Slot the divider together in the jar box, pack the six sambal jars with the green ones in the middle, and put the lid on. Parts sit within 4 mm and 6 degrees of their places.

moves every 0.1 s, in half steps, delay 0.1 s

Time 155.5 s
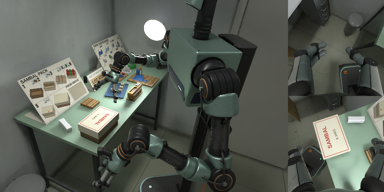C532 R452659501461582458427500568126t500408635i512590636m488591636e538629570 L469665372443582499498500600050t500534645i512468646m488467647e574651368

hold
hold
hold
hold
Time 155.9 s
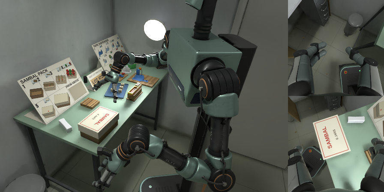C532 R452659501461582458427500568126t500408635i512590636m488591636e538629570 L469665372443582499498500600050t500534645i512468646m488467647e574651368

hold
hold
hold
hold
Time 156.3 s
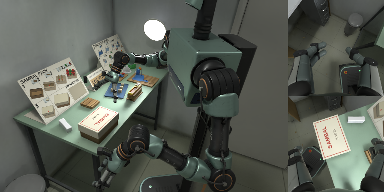C532 R452659501461582458427500568126t500408635i512590636m488591636e538629570 L469665372443582499498501600050t500534645i512468646m488467647e574651368

done
